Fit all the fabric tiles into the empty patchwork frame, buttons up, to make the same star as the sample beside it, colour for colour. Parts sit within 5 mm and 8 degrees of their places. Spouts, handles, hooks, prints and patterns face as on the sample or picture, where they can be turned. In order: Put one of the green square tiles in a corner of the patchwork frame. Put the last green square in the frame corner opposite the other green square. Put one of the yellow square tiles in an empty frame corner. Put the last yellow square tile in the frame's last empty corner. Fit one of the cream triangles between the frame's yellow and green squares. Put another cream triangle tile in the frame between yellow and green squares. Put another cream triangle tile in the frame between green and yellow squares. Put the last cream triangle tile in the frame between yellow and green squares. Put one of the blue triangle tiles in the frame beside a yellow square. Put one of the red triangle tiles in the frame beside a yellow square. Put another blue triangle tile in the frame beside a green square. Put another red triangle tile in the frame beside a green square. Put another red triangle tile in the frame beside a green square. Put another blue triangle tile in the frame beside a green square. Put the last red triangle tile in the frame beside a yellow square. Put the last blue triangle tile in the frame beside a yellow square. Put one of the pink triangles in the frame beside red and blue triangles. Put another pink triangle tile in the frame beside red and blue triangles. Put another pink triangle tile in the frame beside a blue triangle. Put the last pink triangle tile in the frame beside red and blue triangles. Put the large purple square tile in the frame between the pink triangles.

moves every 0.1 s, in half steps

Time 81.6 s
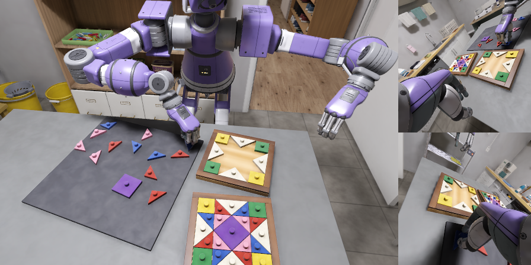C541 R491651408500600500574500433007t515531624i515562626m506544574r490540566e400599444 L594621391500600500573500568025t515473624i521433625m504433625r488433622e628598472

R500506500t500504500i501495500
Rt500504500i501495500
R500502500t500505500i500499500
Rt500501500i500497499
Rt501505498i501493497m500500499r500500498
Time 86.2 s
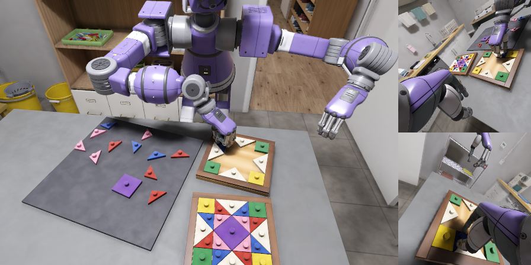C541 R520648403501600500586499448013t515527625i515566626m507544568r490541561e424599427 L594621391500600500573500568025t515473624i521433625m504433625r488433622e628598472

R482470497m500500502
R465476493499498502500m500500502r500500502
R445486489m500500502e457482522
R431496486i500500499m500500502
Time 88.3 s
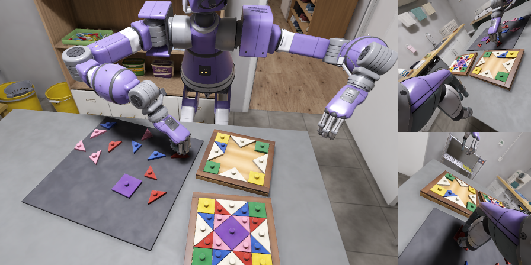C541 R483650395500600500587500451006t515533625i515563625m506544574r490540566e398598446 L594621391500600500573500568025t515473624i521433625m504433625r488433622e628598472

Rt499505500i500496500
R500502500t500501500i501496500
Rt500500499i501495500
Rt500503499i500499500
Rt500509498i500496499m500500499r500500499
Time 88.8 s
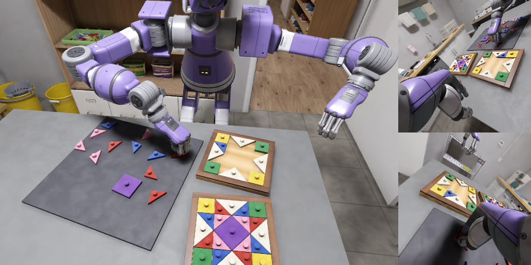C541 R483651395500600500587500451003t515534625i516560626m506544574r490540566e398598446 L594621391500600500573500568025t515473624i521433625m504433625r488433622e628598473

R500500500i500496498m500500497r500500497
R500486500500502500500t501509498i501495498
R502470499500506500500t501507498m500500497r500500497
R512460495500514500500m500500497r500500497
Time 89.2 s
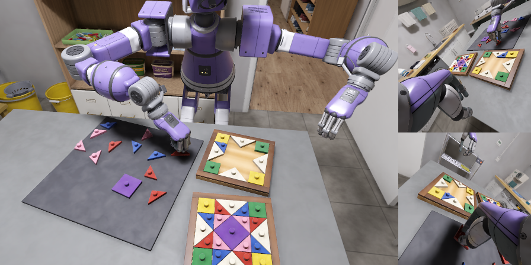C541 R483646395500600500585500448001t515536625i516561625m506544571r490540562e398597445 L594621391500600500573500568025t515473624i521433625m504433625r488433622e628598472

R523462492500522500500m500500497
R537476485500528500500
R549490480500532500500m500500497r500501498e539488461
R556498478500534500500
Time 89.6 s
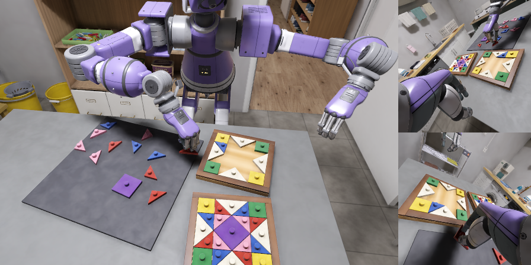C541 R492642391500600500572500430001t515536624i516561625m506544567r490541560e404594439 L594621391500600500573500568025t515473624i521433625m504433625r488433622e628598473

R558498476500534500500
R560500477500534500500
R562500475500534500500
R562500475500534500500
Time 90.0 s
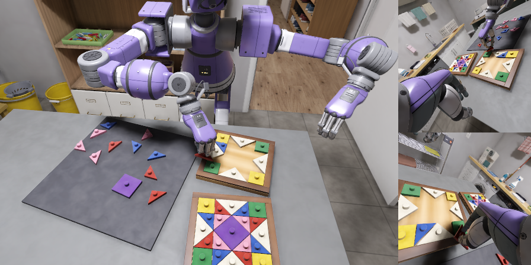C541 R506642386500600501552500414001t515536624i516561625m506544566r490541559e418594430 L594621391500600500573500568025t515473624i521433625m504433625r488433622e628598472

R562500475498534499500
R562500475498534499500e579494467
R562500475500534500500
R562500475500536500500
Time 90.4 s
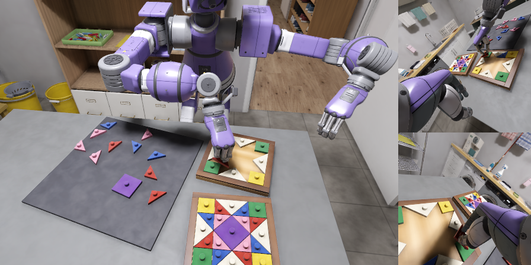C541 R519642381500600501527501404001t515536624i516561625m506544566r490541559e436594422 L594621391500600500573500568025t515473624i521433625m504433625r488433622e628598472

R560500477498534499500
R556500478498534499500
R549500480500532500500
R541506484499530502500
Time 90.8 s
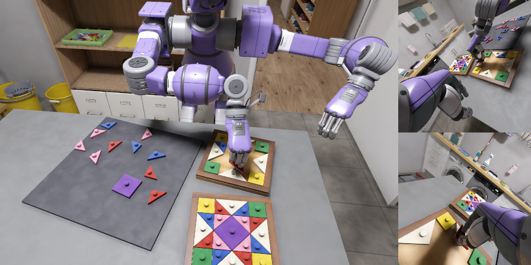C541 R531642376500600501502501400001t515536624i516561625m506544566r490541559e454594420 L594621391500600500573500568025t515473624i521433625m504433625r488433622e628598472

R532510488498528501500
R519514493498520499500e539500502
R509514496500512500500
R502508499
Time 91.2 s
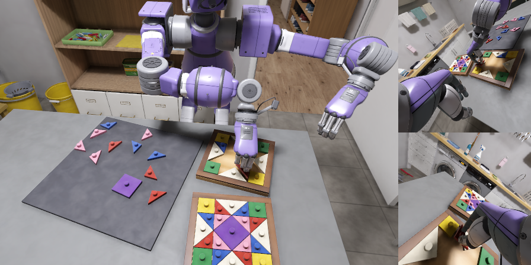C541 R535645375500600500489500401001t515536624i516561625m506544566r490541559e464595420 L594621391500600500573500568025t515473624i521433625m504433625r488433622e628598472

hold
hold
hold
R501504502498504499500
R501508504496508499500
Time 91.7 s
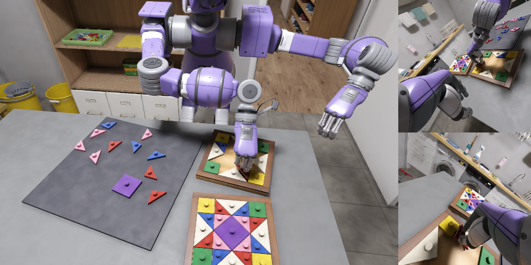C541 R535645375500600500488500401001t515536624i516561625m506544566r490541559e465595420 L594621391500600500573500568025t515473624i521433625m504433625r488433622e628598472

R501512504
R502514501
R501512496
R502508492
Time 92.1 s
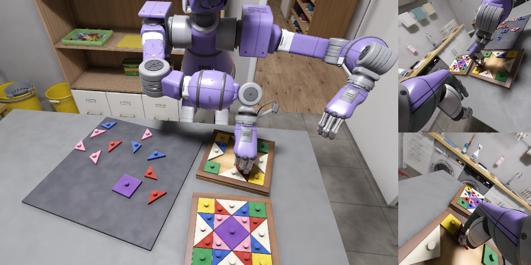C541 R535648375500600498485498401001t515536624i516561625m506544566r490541559e465597421 L594621391500600500573500568025t515473624i521433625m504433625r488433622e628598473

hold
hold
hold
Rt501503499i500497499
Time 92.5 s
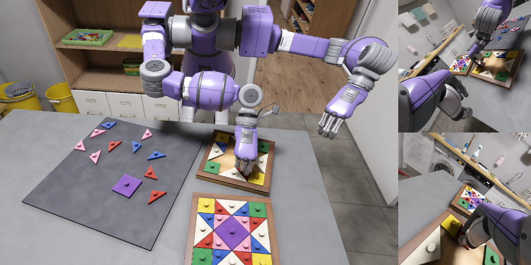C541 R535648374500600498486498401001t515536624i516561625m506544566r490541559e466597421 L594621391500600500573500568025t515473624i521433625m504433625r488433622e628598472

R501502498t500501500i500499500
Rt500499500i500501500
Rt500498500i500502500
Rt500498500i500502500
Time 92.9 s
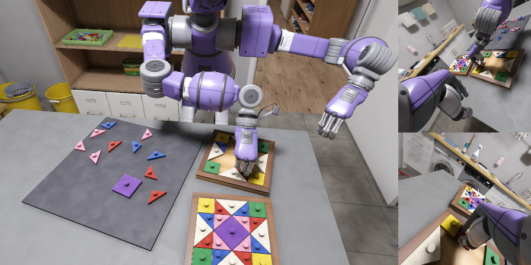C541 R535649374500600498485498401003t515535625i516562626m506544566r490541559e466597421 L594621391500600500573500568025t515473624i521433625m504433625r488433622e628598472

Rt500497500i500503500
Rt500493500i499506500m500500502r500499503
R498498499i499503500m500498504r500499505
R498486501m500499504r500499505
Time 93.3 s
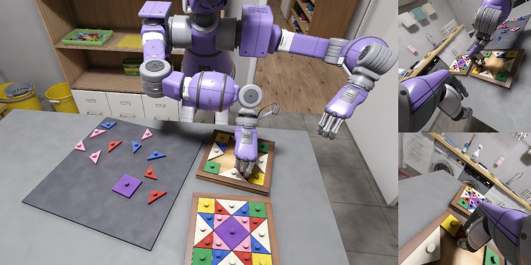C541 R535648374500600498486498401012t515528625i515567626m506543569r490540562e466597421 L594621391500600500573500568025t515473624i521433625m504433625r488433622e628598472

R495472503m500499504r500500504
R480470505
R463476509m500500502
R442486516502502501500m500500502r500500501e441488497
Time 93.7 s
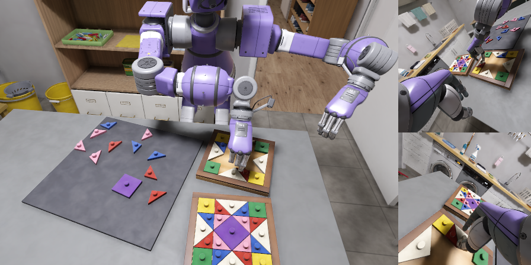C541 R529643376500600498485498401012t515527625i515567626m506543572r490540565e461595420 L594621391500600500573500568025t515473624i521433625m504433625r488433622e628598473

R424496521e423494500
R410500526m500501502e407500506
R402500528500502500500e401500513
R402502528e404500520
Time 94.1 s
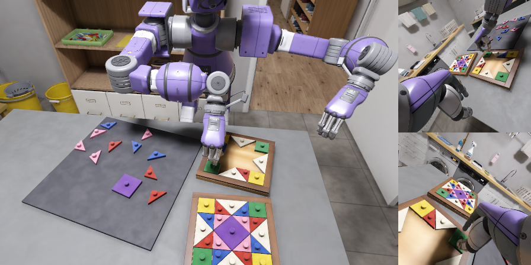C541 R509642381500600498484498401013t515527625i515567626m507543574r490540566e441594421 L594621391500600500573500568025t515473624i521433625m504433625r488433622e628598472

R402502528502502501500e402500528
R402502528e404500534
R399500529502502501500e406498541
R402500528502502501500e410500549
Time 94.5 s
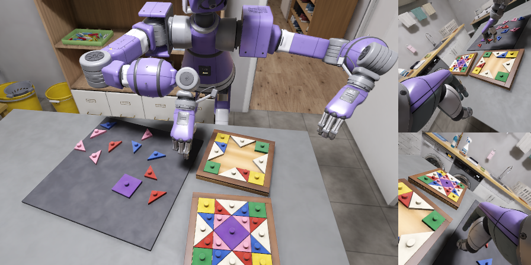C541 R487642387500600499483499401013t515527625i515567626m507543574r490540566e420594429 L594621391500600500573500568025t515473624i521433625m504433625r488433622e628598472

R404500526502502501500e413498555
R410502526502502501500e425496557
R420506522e436498555
R435512518502502501500
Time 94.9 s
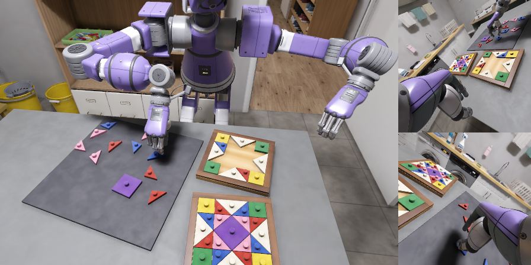C541 R468643392500600499482499402013t515527625i515567626m507543574r490540566e402593441 L594621391500600500573500568025t515473624i521433625m504433625r488433622e628598472

R451518514
R471518509
R484516504
R494510500499502502500
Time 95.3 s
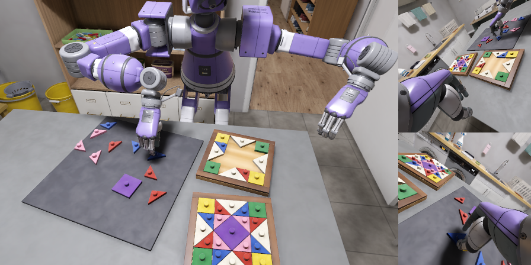C541 R463647394500600500481500402013t515527625i515567626m507543574r490540566e396595447 L594621391500600500573500568025t515473624i521433625m504433625r488433622e628598472

hold
hold
hold
R500510500t500506500i500494500
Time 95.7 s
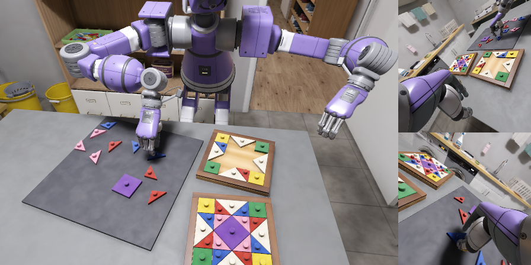C541 R462647394500600500480500402013t515527625i515567626m507543574r490540566e397596447 L594621391500600500573500568025t515473624i521433625m504433625r488433622e628598472

R500520500
R500520500t500506500i500493500
R500514500t500505500i501493500
Rt500505500i501494500
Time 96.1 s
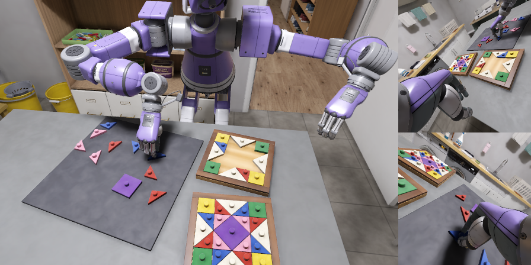C541 R462651394500600500480500402003t515533625i515560626m507543574r490540566e397598447 L594621391500600500573500568025t515473624i521433625m504433625r488433622e628598472

Rt500502499i500497499
Rt501507497i501493497m500500498r500500498
Rm500500497r500500497
Rt501508498i501492498m500500497
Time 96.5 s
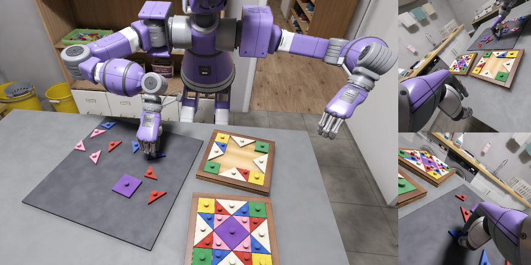C541 R462651394500600499480499402002t515534624i516559626m507544572r490540564e397598447 L594621391500600500573500568025t515473624i521433625m504433625r488433622e628598472

R500500500m500500497r500500497
R502486501
R504470499m500500497r500500497
R518460494500496500500t501506499i501494498m500500497r500501498e510474486
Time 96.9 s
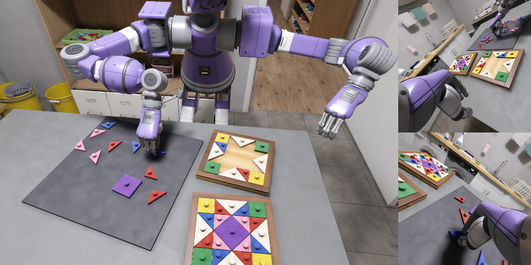C541 R463647394500600500481500402002t515534625i516558626m507544569r490540561e397596447 L594621391500600500573500568025t515473624i521433625m504433625r488433622e628598472

R536460491
R556474486500494500500m500500499
R569490481500494500500
R580498478500494500500
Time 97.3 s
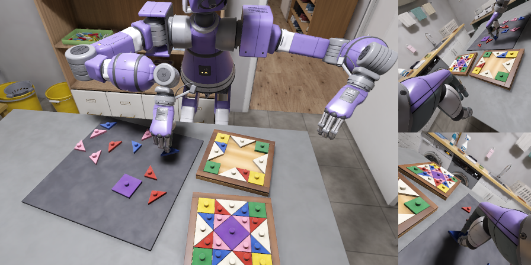C541 R476642391500600500485500401002t515534625i516558626m507544568r490541560e405593438 L594621391500600500573500568025t515473624i521433625m504433625r488433622e628598472

R589500476500494500500e573498445
R594500475500494500500e578496448
R594500475500492500500e580498455
R593500477e581500462
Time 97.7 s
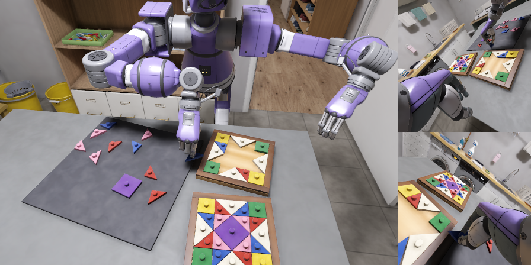C541 R496642385499600500490500400002t515534625i516558626m507544568r490541560e423593427 L594621391500600500573500568025t515473624i521433625m504433625r488433622e628598472

R591500477499494498500e581502468
R587500478499492498500e577504475
R576500481498492499500e569502481
R558504484500494500500e555502488
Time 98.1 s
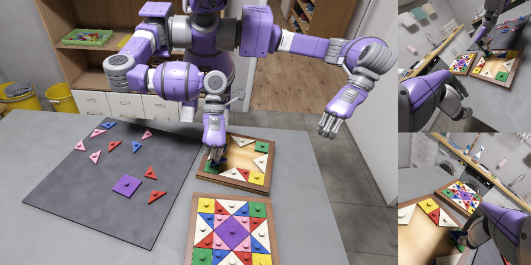C541 R514642381500600500495500400002t515534625i516558626m507544568r490541560e439593422 L594621391500600500573500568025t515473624i521433625m504433625r488433622e628598472

R545510487500496500500e541504492
R527514493498496499500
R513514497
R504508499
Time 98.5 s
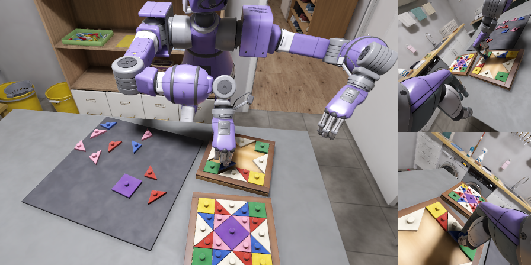C541 R520645380499600500497500400002t515534625i516558626m507544568r490541560e446595421 L594621391500600500573500568025t515473624i521433625m504433625r488433622e628598472

hold
R500502500
hold
hold
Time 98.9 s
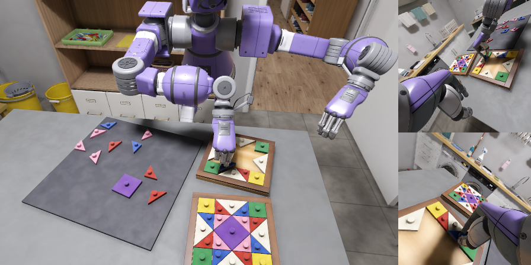C541 R520645380500600500497500400002t515534625i516558626m507544568r490541560e446595421 L594621391500600500573500568025t515473624i521433625m504433625r488433622e628598472

R498502499501498498500
R498506499
R498512499500498500500
R498516499
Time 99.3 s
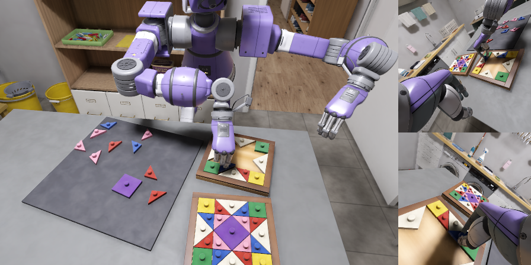C541 R519647380500600500499500400002t515534625i516558626m507544568r490541560e445596421 L594621391500600500573500568025t515473624i521433625m504433625r488433622e628598472

R497512497
R495506495
R495502495
hold
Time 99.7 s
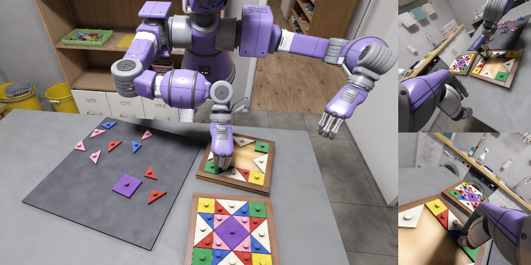C541 R519648379500600500499500400002t515534625i516558626m507544568r490541560e445597421 L594621391500600500573500568025t515473624i521433625m504433625r488433622e628598472

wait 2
R502502501t500503499i500497499
R502504501t499500500i500499500
Rt500499500i500501500
Rt500498500i500502500
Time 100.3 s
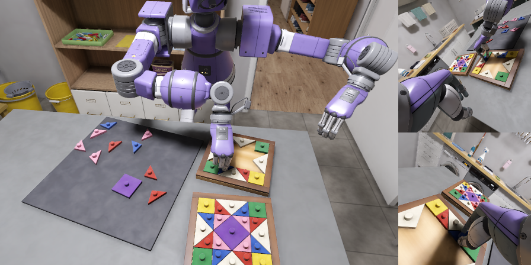C541 R519649379500600500499500400004t515533625i516559626m507544568r490541560e445597421 L594621391500600500573500568025t515473624i521433625m504433625r488433622e628598472

Rt501498500i500502500
Rt500497500i499503500
Rt500493500i499507500m500500502r500499502
R500498500t500495499i499506499r500499504
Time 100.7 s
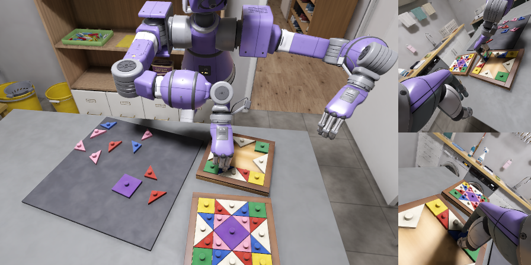C541 R519649379500600500499500400009t515529625i515563626m507544568r490541560e445597421 L594621391500600500573500568025t515473624i521433625m504433625r488433622e628598472

R498486501m500500502r500499505
R496472501500502500500m500500502
R482470497500504500500m500500502r500500502
R464476497500504500500m499500502r500500501
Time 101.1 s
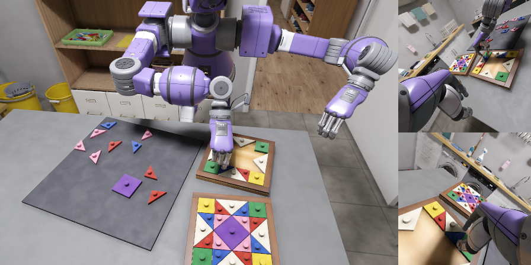C541 R517644379500600500497500400014t515526624i515567625m507544571r490540565e443595421 L594621391500600500573500568025t515473624i521433625m504433625r488433622e628598472

R445486496500506500500m499500502e454486508
R429496495500508500500m500500502r500500501e443490514
R415500494500508500500m500500502e430496521
R409500492502506501500m500500502
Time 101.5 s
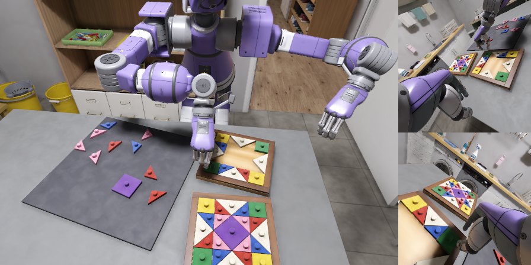C541 R502642377500600499492499400014t515526624i515567625m506543573r490540566e431593424 L594621391500600500573500568025t515473624i521433625m504433625r488433622e628598472

R406500494502506501500
R406500494500508500500
R405500493500508500500e432496538
R406502494499506502500e438492539
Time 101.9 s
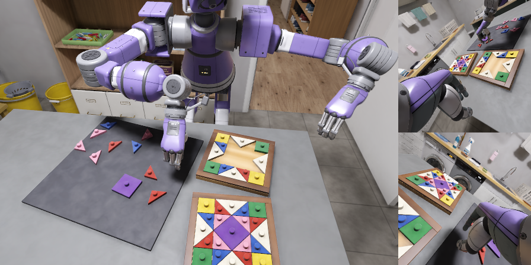C541 R482642376501600500487500401014t515526624i515567625m506543574r490540566e415594431 L594621391500600500573500568025t515473624i521433625m504433625r488433622e628598472

R411504493499508502500e444496539
R423506494500508500500
R437512496502506501500
R455516496502506501500
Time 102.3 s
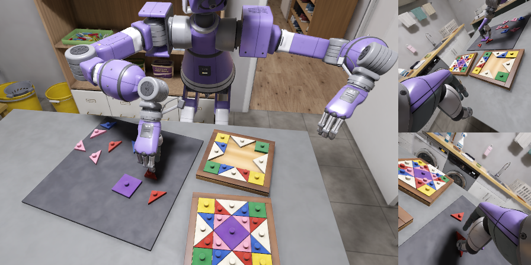C541 R464644374500600500482500402014t515526624i515567625m506543574r490540566e404594439 L594621391500600500573500568025t515473624i521433625m504433625r488433622e628598472

R472518497500504500500
R486516498
R494510500
R498502499500502500500
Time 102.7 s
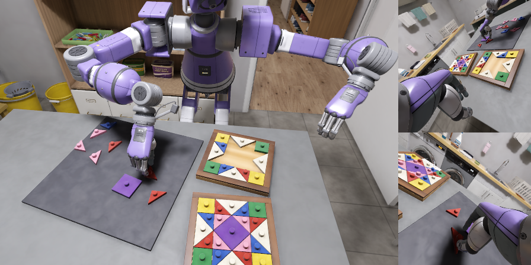C541 R460647374500600500480500402014t515526624i515567625m506543574r490540566e402595441 L594621391500600500573500568025t515473624i521433625m504433625r488433622e628598472

R500500500
hold
R500502500t500502500i500498500
R500510500t500504500i500495500
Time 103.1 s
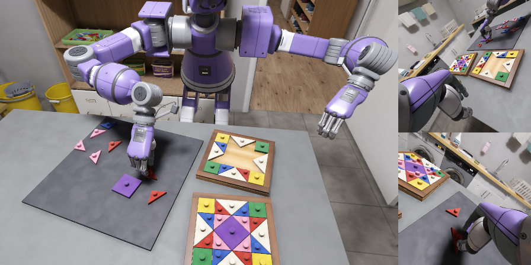C541 R460647374500600500479500402013t515527624i515567625m506543574r490540566e402595441 L594621391500600500573500568025t515473624i521433625m504433625r488433622e628598472

R500520500
R500520500t500504500i501495500
R500514500t500503500i501495500
Rt500503500i501495500
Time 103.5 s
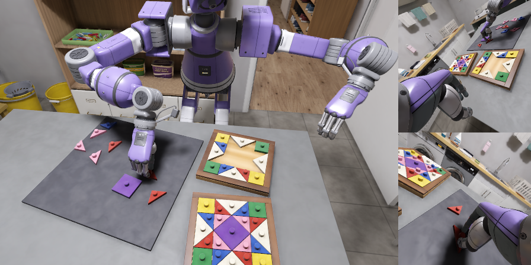C541 R460651374500600500479500402006t515531624i516561626m506543574r490540566e402597441 L594621391500600500573500568025t515473624i521433625m504433625r488433622e628598472

Rt500503500i500495500
Rt500504500i499500500
Rt500504500
Rt500501500i501496499
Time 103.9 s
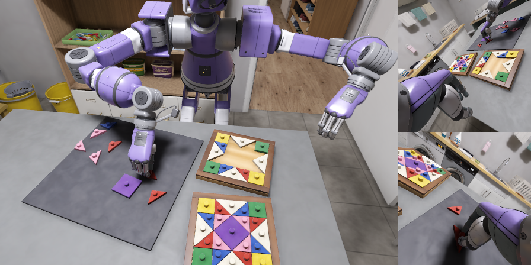C541 R460651374500600500479500402003t515534624i515560626m506544574r490540566e402597441 L594621391500600500573500568025t515473624i521433625m504433625r488433622e628598472

R500500500t500504499i501491498m500500498r500500498
R500486500500498500500m500500497r500500497
R504470501500494500500t500505498i501492498m500500497e498478499
R510458503500484500500t501506498m500500497r500500497
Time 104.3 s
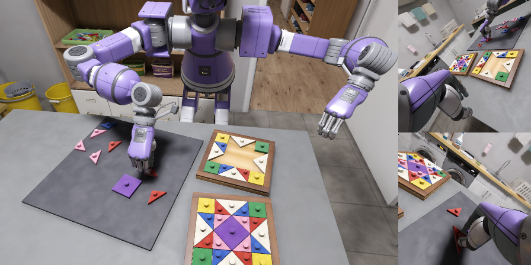C541 R460648374500600500481500402003t515533625i516557626m506544572r490540564e402595441 L594621390500600500573500568025t515473624i521433625m504433625r488433622e628598472

R519460505500476500500t501507498i501494498m500500497r500500497
R531474506500468500500m500500497
R541490509500464500500
R547498510500462500500m500500497r500501498
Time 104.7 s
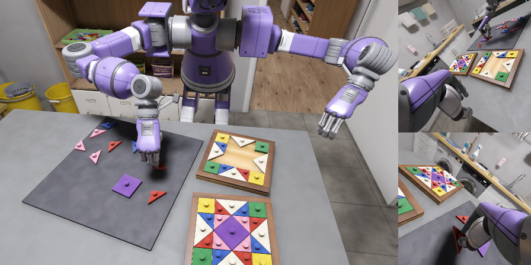C541 R468642376500600500508500400003t515533624i516557626m506544568r490540561e402593441 L594621391500600500573500568025t515473624i521433625m504433625r488433622e628598472

R551500511500462500500
R551500511500464500500
R553500512500462500500e514494487
R553500512501462498500
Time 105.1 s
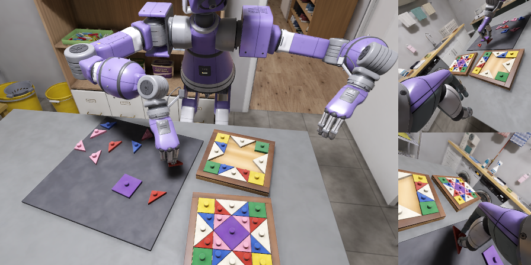C541 R480642379499600500536500407003t515533624i516557626m506544566r490541559e404593439 L594621391500600500573500568025t515473624i521433625m504433625r488433622e628598472

R551500511501464498500
R552500514500462500500
R552500514500462500500
R553500512501462498500
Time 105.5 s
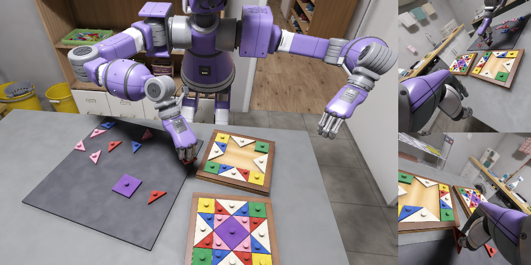C541 R490642381499600500558500418003t515533624i516557626m506544566r490541559e408593436 L594621391500600500573500568025t515473624i521433625m504433625r488433622e628598472

R553500512501462498500
R551500511500462500500
R551500511500462500500e530498481
R553500512500462500500e532496480
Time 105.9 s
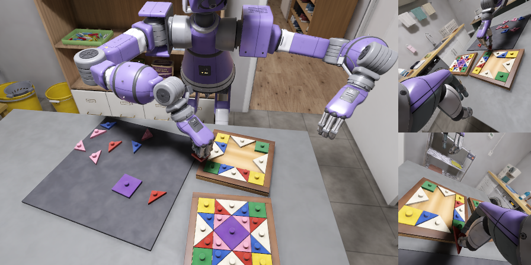C541 R503642384500600500581500442003t515533624i516557626m506544566r490541559e415593432 L594621391500600500573500568025t515473624i521433625m504433625r488433622e628598472

R553500512500462500500
R546502512500464500500
R543500511499464498500
R533506509501466498500
